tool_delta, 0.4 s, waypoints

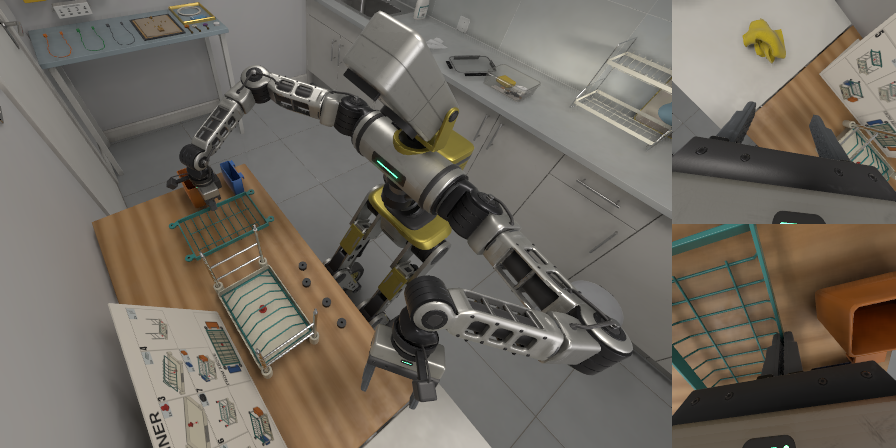R -356 811 671, -1 100 1, -59 -1 81, 3. L 135 600 95, -13 91 -40, -95 1 31, 76. Base. Camera 852, 5 79 60, 100 -7 0

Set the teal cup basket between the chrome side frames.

R495460355501500519497 L500500500 B500500500
